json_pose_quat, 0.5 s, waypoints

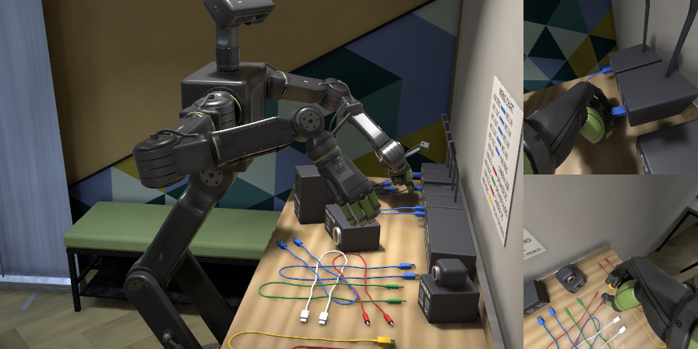R 413 -393 291, 29 46 -84, 60 -77 -21, 19, tips 15 30 125, 21 64 125, 4 64 125, -12 65 122, -27 67 109. L 546 398 29, 41 7 -91, 11 -99 -2, 0, tips 13 -39 105, 18 -58 109, 7 -45 63, -10 -43 56, -22 -42 51. Base. Camera 439 -1563 794, -19 92 -35, 98 21 0
{"right": {"position": [0.413, -0.393, 0.291], "rotation": [0.183, -0.917, -0.282, -0.215], "gripper": 0.019, "thumb": [0.015, 0.030, 0.125], "index": [0.021, 0.064, 0.125], "middle": [0.004, 0.064, 0.125], "ring": [-0.012, 0.065, 0.122], "little": [-0.027, 0.067, 0.109]}, "left": {"position": [0.546, 0.398, 0.029], "rotation": [0.023, -0.976, -0.050, -0.209], "gripper": 0.000, "thumb": [0.013, -0.039, 0.105], "index": [0.018, -0.058, 0.109], "middle": [0.007, -0.045, 0.063], "ring": [-0.010, -0.043, 0.056], "little": [-0.022, -0.042, 0.051]}, "base": [0.000, 0.000, 0.000]}

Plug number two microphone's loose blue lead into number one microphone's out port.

{"right": {"position": [0.415, -0.393, 0.291], "rotation": [0.183, -0.917, -0.282, -0.214], "gripper": 0.020, "little": [-0.028, 0.067, 0.109]}, "left": {"position": [0.561, 0.394, 0.035], "rotation": [0.018, -0.975, -0.052, -0.217], "gripper": 0.001, "thumb": [0.023, -0.066, 0.082], "index": [0.026, -0.026, 0.082], "middle": [0.007, -0.044, 0.064], "ring": [-0.010, -0.042, 0.056], "little": [-0.021, -0.041, 0.052]}, "base": [0.000, 0.000, -0.001]}
